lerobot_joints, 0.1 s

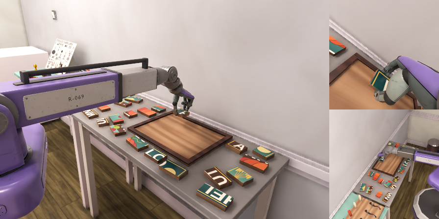R joints -26 87 151 -5 -50 9, 718 327 805, 0 0 -100, 94 33 0, 46, tips 15 15 122, 23 76 123, 7 76 123, -8 28 64, -17 31 56. Torso joints 540. Base. Camera 240 -590 1258, 36 84 -40, 92 -38 2
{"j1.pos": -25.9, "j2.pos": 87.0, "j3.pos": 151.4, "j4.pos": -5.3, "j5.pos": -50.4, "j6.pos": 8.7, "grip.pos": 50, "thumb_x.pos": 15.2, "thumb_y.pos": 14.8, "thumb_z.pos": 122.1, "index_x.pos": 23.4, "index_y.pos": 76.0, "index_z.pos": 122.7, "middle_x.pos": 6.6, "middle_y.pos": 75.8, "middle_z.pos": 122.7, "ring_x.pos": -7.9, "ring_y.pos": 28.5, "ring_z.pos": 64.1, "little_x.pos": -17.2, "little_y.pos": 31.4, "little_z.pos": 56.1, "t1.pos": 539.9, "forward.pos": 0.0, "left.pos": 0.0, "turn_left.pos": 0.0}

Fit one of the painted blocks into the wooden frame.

{"j1.pos": -29.9, "j2.pos": 85.9, "j3.pos": 174.1, "j4.pos": -7.0, "j5.pos": -49.4, "j6.pos": 11.5, "grip.pos": 33, "thumb_x.pos": 15.3, "thumb_y.pos": 27.3, "thumb_z.pos": 120.0, "index_x.pos": 22.8, "index_y.pos": 70.8, "index_z.pos": 122.7, "middle_x.pos": 6.4, "middle_y.pos": 69.0, "middle_z.pos": 121.0, "ring_x.pos": -8.1, "ring_y.pos": 28.5, "ring_z.pos": 63.2, "little_x.pos": -16.7, "little_y.pos": 31.5, "little_z.pos": 56.5, "t1.pos": 539.9, "forward.pos": 0.0, "left.pos": 0.0, "turn_left.pos": 0.0}
